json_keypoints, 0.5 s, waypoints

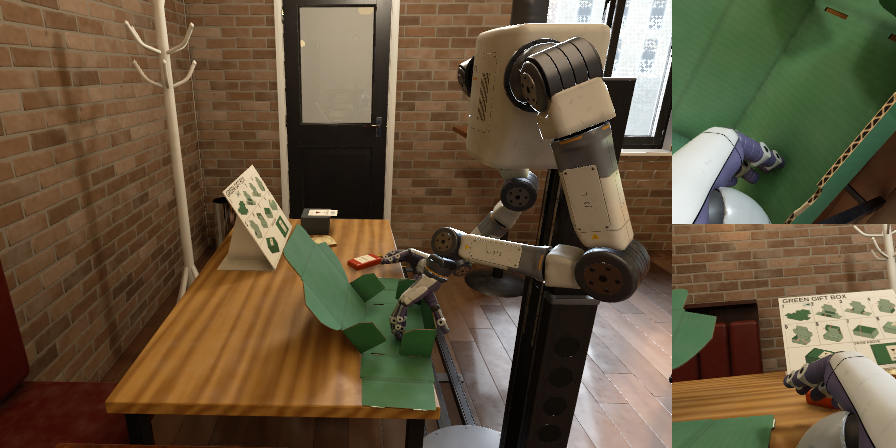R 252 -265 814, 72 55 -42, 67 -40 62, 96, tips 15 -12 123, 21 103 125, 4 106 125, -13 107 121, -27 101 104. L 234 80 831, -20 29 -94, -95 19 26, 94, tips 12 8 124, 18 -99 126, 4 -104 126, -13 -99 122, -28 -99 105. Base. Camera 417 995 1413, 2 -94 -33, -100 -2 0
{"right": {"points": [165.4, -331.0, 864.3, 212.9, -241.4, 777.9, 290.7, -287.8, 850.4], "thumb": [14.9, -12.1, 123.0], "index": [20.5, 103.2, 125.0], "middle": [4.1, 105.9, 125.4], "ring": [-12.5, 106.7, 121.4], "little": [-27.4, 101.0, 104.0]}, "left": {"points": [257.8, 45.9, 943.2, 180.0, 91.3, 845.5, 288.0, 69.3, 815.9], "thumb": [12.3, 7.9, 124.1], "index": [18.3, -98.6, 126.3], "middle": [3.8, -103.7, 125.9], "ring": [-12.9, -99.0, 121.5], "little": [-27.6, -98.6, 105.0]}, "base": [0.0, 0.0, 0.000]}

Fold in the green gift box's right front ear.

{"right": {"points": [167.1, -330.9, 864.2, 214.4, -241.3, 777.6, 292.3, -287.5, 850.0], "thumb": [15.0, -11.3, 123.4], "index": [21.0, 105.4, 124.5], "middle": [3.9, 104.2, 125.8], "ring": [-12.4, 106.5, 121.3], "little": [-28.2, 104.3, 101.7]}, "left": {"points": [264.7, 46.5, 927.0, 186.2, 93.4, 832.5, 286.9, 73.5, 800.2], "thumb": [15.3, 3.8, 126.1], "index": [20.7, -96.3, 126.8], "middle": [3.8, -102.5, 125.9], "ring": [-12.9, -97.0, 121.5], "little": [-27.6, -98.4, 105.1]}, "base": [0.1, -0.2, 0.000]}
